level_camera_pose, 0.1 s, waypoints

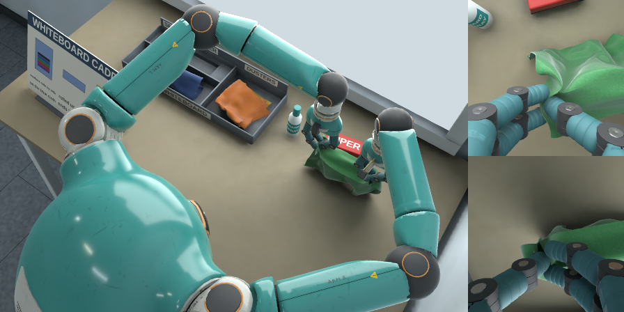R 363 1063 612, 8 99 7, -77 1 64, 0, tips 0 -5 146, 12 7 146, -12 5 146. L 244 1064 706, 7 99 9, 76 0 -65, 0, tips 0 7 146, 12 -5 147, -12 -5 146. Base. Camera 1264, 2 85 53, 100 -3 0
R591766403508599507423501564000t500500500i500500500m500500500 L561766426507599509576500435000t500500500i500500500m500500500 B500500500

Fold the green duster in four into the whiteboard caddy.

R582757408510599510422501562000t500528483i500479489m500481490 L550757432508599511578500438000t500472483i500520489m500519490
